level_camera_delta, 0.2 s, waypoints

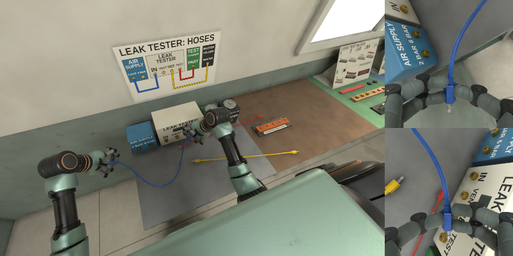R -11 615 415, -44 87 21, -72 -48 49, 8, tips 0 -14 130, 12 11 131, -12 11 131. L -342 616 285, 19 87 45, -20 48 -85, 7, tips 0 14 130, 12 -9 131, -12 -11 131. Base. Camera 754, 0 79 61, 100 0 0

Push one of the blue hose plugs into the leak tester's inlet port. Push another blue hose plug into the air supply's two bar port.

R478506495501482500492t500519486i500483488m500484490 L516505510501518501493t500480485i500513492m500518488 B500500500
